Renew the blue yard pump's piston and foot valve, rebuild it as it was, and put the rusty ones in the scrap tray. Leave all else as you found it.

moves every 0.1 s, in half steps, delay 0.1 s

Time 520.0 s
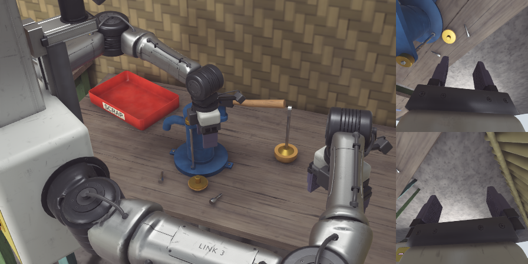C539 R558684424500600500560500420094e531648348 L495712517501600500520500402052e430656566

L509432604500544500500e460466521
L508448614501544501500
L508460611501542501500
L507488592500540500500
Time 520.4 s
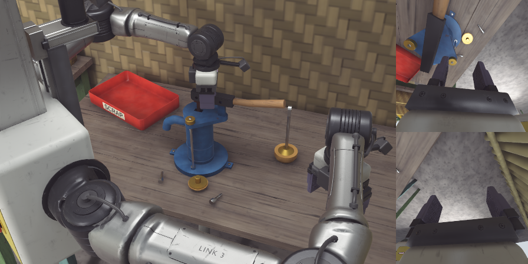C539 R558684424500600500560500420094e531649348 L497696539500600500487500401052e421649570

L505516566500536500500
L502530534501522499500
L502528510501508499500
L500518500
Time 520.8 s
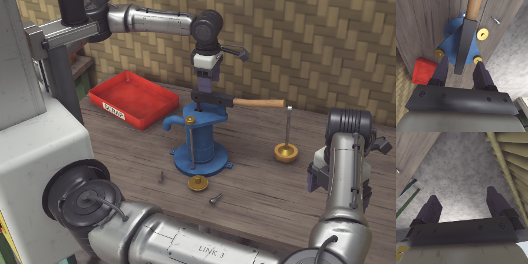C539 R558684424500600500560500420094e531649348 L498697554500600499463500407052e418651572

hold
hold
hold
L500508500500500500487
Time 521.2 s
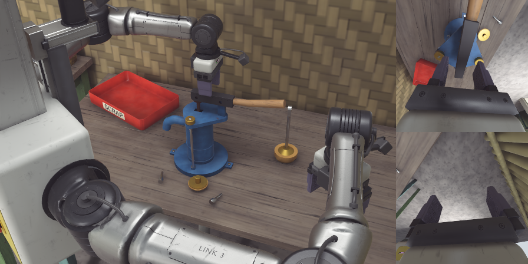C539 R558684424500600500560500420094e531649348 L498700554500600500462500407052e418652572

L500518500
L501530499
L501536499
L500532500
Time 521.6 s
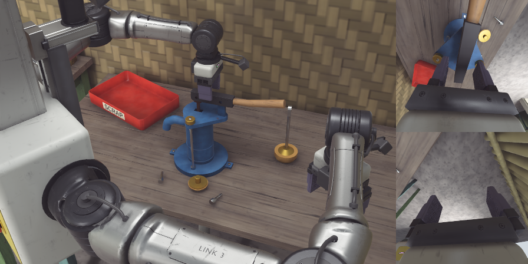C539 R558684424500600500560500420094e531649348 L498704554500600500462500407051e418654572

L500522500
L500510500e500500500
Le500494500
L500500500
